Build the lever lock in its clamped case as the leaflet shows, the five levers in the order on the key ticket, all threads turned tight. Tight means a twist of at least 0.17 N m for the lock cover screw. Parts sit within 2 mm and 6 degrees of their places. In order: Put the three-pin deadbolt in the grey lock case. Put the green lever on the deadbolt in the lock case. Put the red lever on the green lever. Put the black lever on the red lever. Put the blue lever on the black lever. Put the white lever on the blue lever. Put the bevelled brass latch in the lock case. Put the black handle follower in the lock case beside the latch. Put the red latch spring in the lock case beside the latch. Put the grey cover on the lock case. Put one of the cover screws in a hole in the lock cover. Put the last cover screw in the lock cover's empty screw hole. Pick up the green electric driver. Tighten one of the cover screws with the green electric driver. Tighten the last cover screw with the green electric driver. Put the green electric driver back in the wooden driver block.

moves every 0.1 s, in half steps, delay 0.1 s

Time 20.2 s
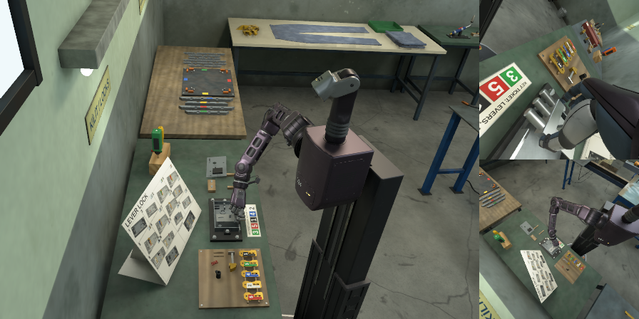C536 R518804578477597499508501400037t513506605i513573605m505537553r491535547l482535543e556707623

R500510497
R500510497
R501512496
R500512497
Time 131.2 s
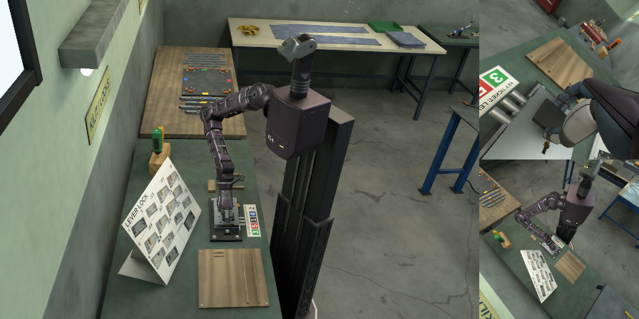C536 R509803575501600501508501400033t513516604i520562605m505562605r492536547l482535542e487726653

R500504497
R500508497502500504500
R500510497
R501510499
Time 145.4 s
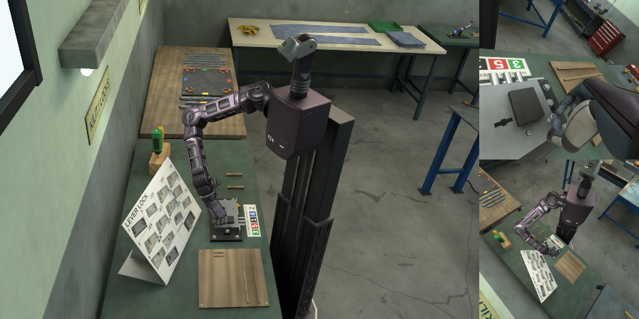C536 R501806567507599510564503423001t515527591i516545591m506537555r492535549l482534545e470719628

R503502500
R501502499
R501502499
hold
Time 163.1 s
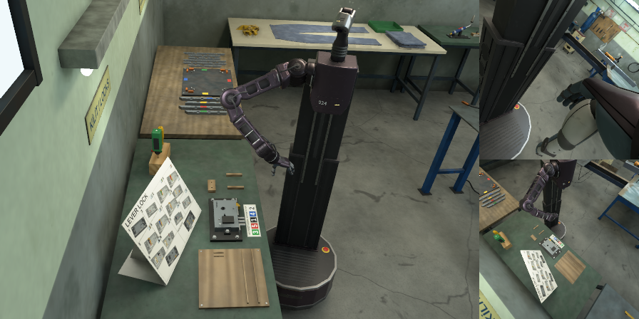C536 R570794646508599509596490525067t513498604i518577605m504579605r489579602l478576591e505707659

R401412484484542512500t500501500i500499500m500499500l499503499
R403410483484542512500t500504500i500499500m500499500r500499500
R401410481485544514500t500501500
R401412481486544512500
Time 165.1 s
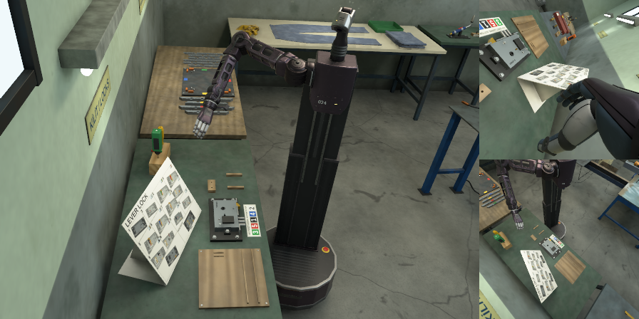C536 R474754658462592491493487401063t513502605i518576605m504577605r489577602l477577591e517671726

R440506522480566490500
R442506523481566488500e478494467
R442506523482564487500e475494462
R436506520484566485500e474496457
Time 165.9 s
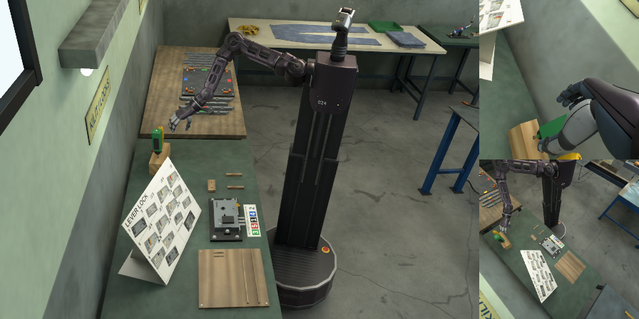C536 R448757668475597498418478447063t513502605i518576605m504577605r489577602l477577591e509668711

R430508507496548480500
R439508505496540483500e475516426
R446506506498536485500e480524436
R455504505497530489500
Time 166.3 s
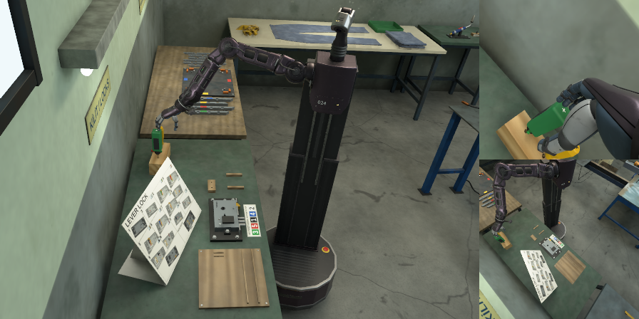C536 R434759670489599501403489479063t513502605i518576605m504577605r489577602l477577591e503668696

R461502505498526490500
R465502503497524492500
R469504504497522492500
R477504501497518492500
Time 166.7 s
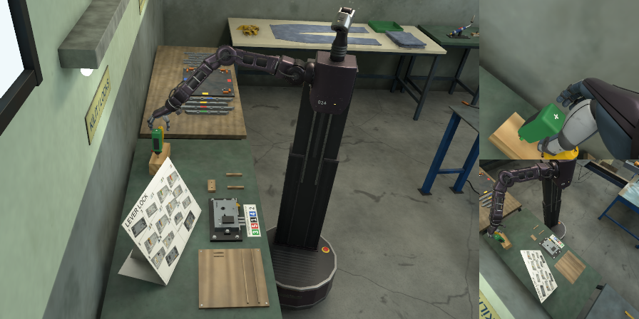C536 R425760671496600500400496497063t513502605i518576605m504577605r489577602l477577591e500674688

hold
R500498500
hold
hold
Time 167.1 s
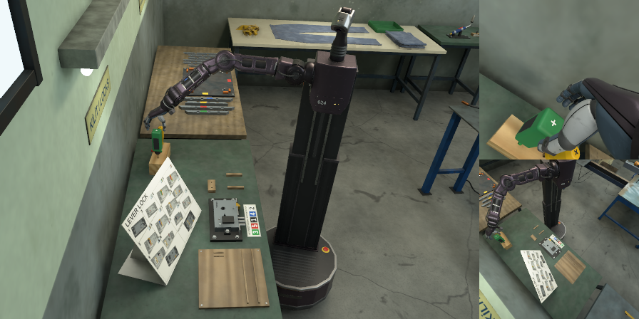C536 R422760672500600499400500505063t513502605i518576605m504577605r489577602l477577591e500679688

hold
hold
hold
R507498495
R507498495
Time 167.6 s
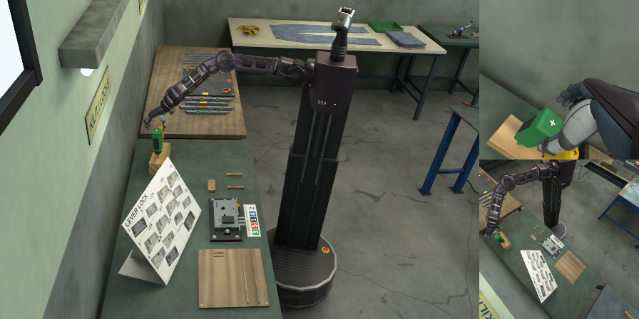C536 R422760672500600499400500505063t513502605i518576605m504577605r489577602l477577591e500679688

hold
hold
R503522497
R501542496501498499500
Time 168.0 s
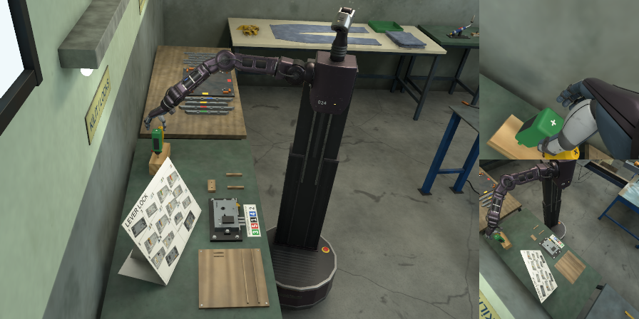C536 R422760671500600499400500505063t513502605i518576605m504577605r489577602l477577591e500679688

R501556496
R503550497
R504540498
R504526498
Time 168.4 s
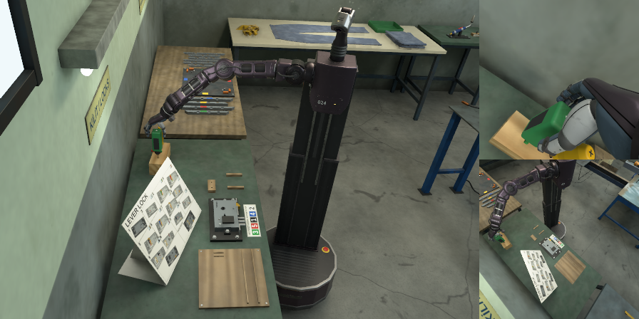C536 R422770671501600500400501504063t513502605i518576605m504577605r489577602l477577591e500689687

R504512498
hold
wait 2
Rt500505500i500495500m500495500r500495500l500495501
R507498498501500501500l500495501
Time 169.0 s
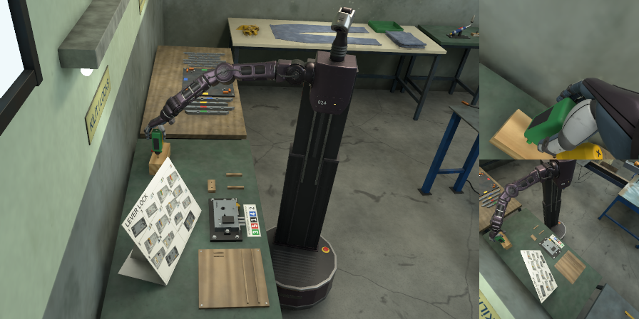C536 R421773671501600500400501504063t513502605i518576605m504577605r489577602l477577591e500693686

Rt500505500m500495500r500495500l500495500
Rt500504500i500495500m500495500r500495500l499499499
Rt500504500m500495500r500495500l499501499
Rt500504500i500495500m500495500r500495500l499502498
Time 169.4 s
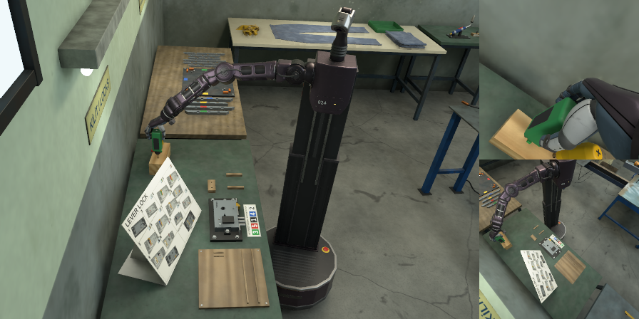C536 R422773671500600500400500504051t513507605i518571605m504571605r489571602l478568593e500692686

Rt500504500i500495500m500495500r500495500
Rt500504500i500495500m500495500r500495500
Rt500504500i500495500m500495500r500495500l500498499
Rt500499500i500495500m500495500r500495500l500495500
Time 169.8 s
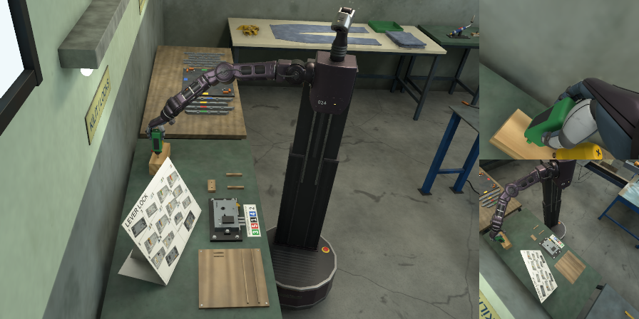C536 R422773671500600500400500504041t513511605i518564605m504564605r489564602l477570592e500692686

Rt500505499i500497499m500499499r500494500l500490500
Rt501519497i500492499m500497499r500498500
Rt502533492i500488497m500495498r500497499
Rt503535490i500484496m500493498r500496499
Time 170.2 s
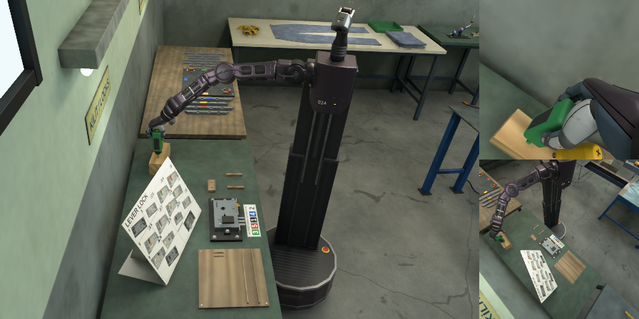C536 R422773671500600500400500504039t513511604i518562605m504562605r489561602l477561592e500692686

Rt502534489i499481495m500490497l500498500
Rm500489497r501495499
hold
R504486498
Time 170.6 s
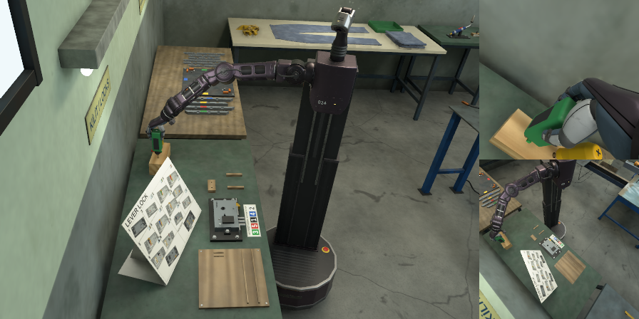C536 R422773671500600500400500504036t514514605i517563605m503563605r489562602l477558592e500692686

R504466498
R504432498
R506398500
R522392488500496500500
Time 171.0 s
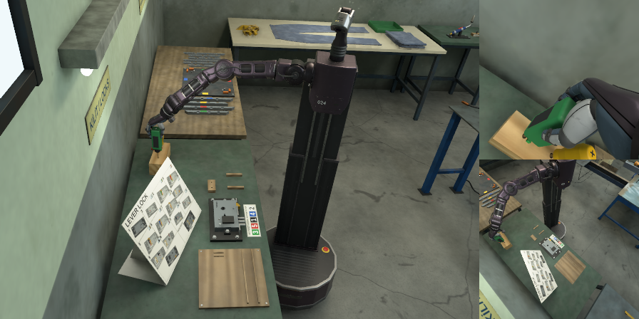C536 R421768671501600500400501504036t514514605i517563605m503563605r490562602l477558592e500687687

R550418462500486500500
R580456438500478500500
R601484421500470500500t500533489e511434497
R609500415500468500500e512458511
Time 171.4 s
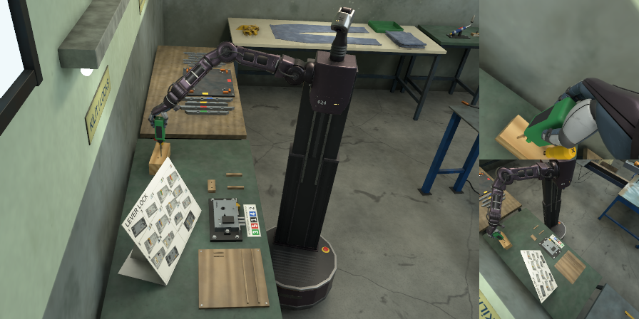C536 R428753666500600500400500497036t514514605i517563605m503563605r490562602l477558592e501667687

R610502411499468499500e508480518
R609502415499468499500e505490515
R609500415499466499500
R607500416500466500500
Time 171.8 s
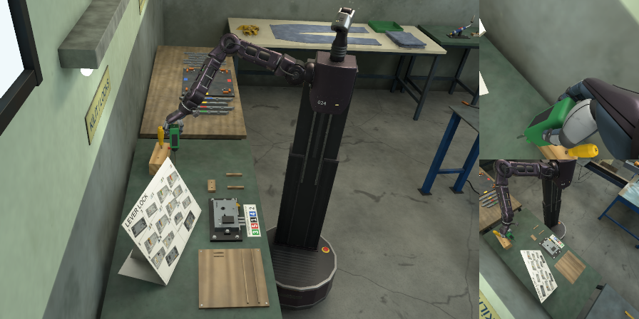C536 R448753649500600500403500476036t513514605i517563605m503563605r489562602l477558592e503661690

R606500415500468500500
R606502415500468500500
R606504415499468499500
R606506415499466499500
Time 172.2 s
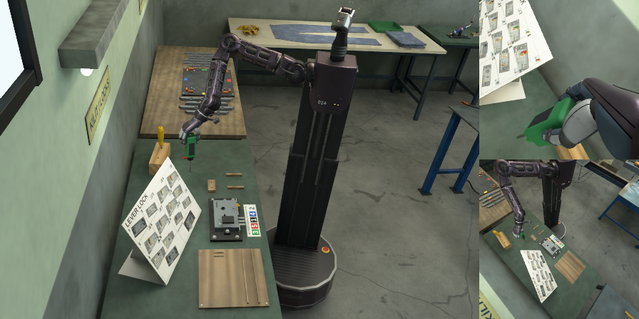C536 R468754633500600500410500456036t513514605i517563605m503563605r489562602l477558592e503663691

R606508415500466497500
R605508417500468500500
R607510416500468500500
R605510417500468500500
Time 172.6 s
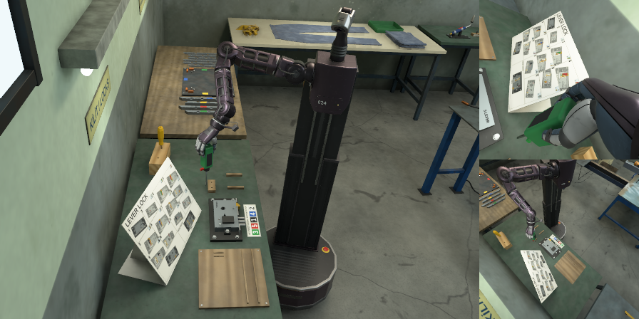C536 R487756617500600500422500438036t513514605i517563605m503563605r489562602l477558592e500673688

R603512418500468500500
R598512421499470499500
R588512432499474499500t499533489
R571508445500478500500
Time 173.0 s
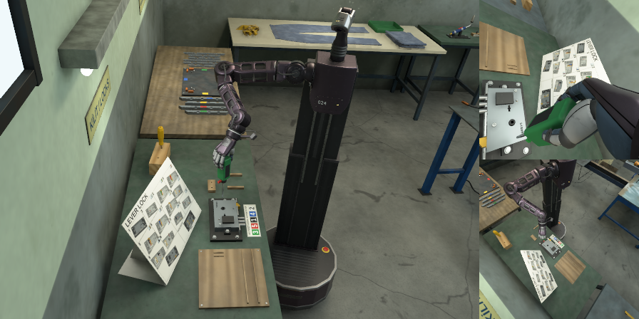C536 R506758602500600500436500423036t513514605i517563605m503563605r489562602l477558592e500694681

R555506460500484500500
R534504474500490500500
R518500489
R507498498500498500500
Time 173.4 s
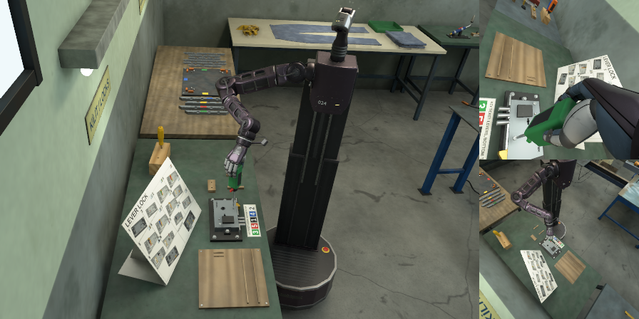C536 R517760593500600500446501416036t512514605i517563605m503563605r489563602l477558592e503706674

hold
hold
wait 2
R501496501
R500496503
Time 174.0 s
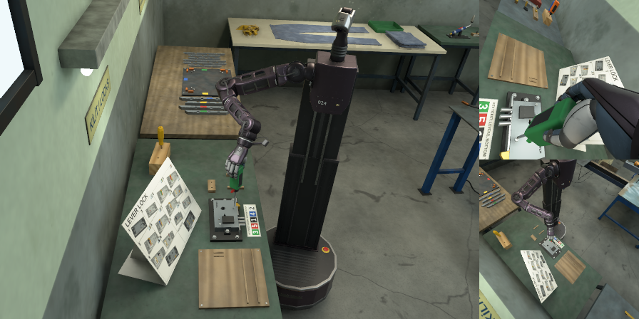C536 R517760592500600500446501416036t512514605i517563605m503563605r489563602l477558592e503706674

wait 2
Rt502532489
hold
R504498501
R504502501500500503500
